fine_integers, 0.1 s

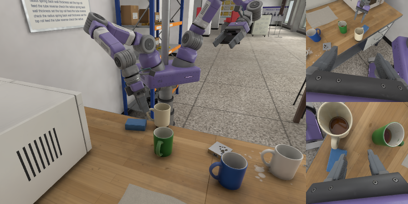R 451 -334 142, 24 25 -94, 97 -6 23, 53. L 421 87 385, 7 -77 -63, -100 -2 -8, 94. Camera 1128 -570 522, -83 34 -44, 38 92 0
45074,-33372,14209,-22089,-21409,-5473,5290,42133,8708,38462,17021,-17320,8899,9400

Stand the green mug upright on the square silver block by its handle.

51343,-34166,15435,-20566,-24832,-4176,5690,42138,8688,38476,17018,-17322,8897,9400
